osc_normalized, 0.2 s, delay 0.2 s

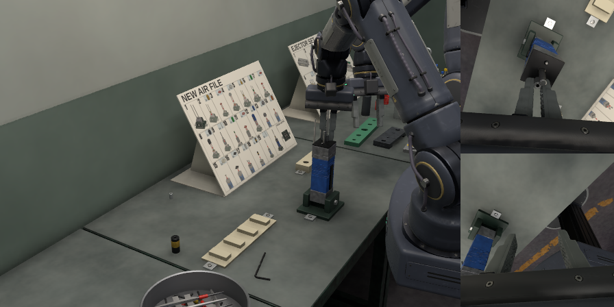R 289 -303 181, -17 30 -94, -86 -50 0, 55. L 361 -138 199, 0 0 -100, 99 15 0, 9. Base. Camera 77 1126 721, 36 -84 -41, -92 -39 -2

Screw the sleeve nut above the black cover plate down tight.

[0.000, 0.000, 0.000, 0.000, 0.000, 0.000, 0.00, -0.012, 0.007, -0.001, -0.003, 0.013, -0.582, 0.99, 0.000, 0.000, 0.000]
